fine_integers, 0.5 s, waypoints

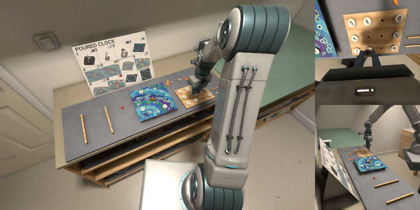R 549 -21 92, 0 0 -100, 49 -87 0, 22. Base. Camera -3 155 696, 59 4 -80, 7 -100 0
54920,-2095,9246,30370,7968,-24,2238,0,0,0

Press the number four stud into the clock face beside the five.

52079,8966,9490,30300,8197,-159,1631,3,2,-1
